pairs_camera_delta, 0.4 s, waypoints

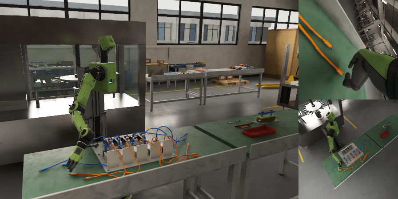R -456 413 1400, -46 87 19, -2 20 -98, 9, tips 18 30 106, 18 64 108, 6 43 74, -10 40 66. Base. Camera 1629, 1 -97 -24

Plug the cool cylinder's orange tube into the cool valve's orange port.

position x=+10 y=+37 z=+9 rotation rx=+1.2 ry=-1.6 rz=-3.8 thumb thumb_x=+0 thumb_y=+0 thumb_z=+0 index index_x=-1 index_y=+0 index_z=+0 middle middle_x=+0 middle_y=+0 middle_z=-1 ring ring_x=+0 ring_y=+0 ring_z=-1 | base forward=+0 left=+0 turn_left=+0.0
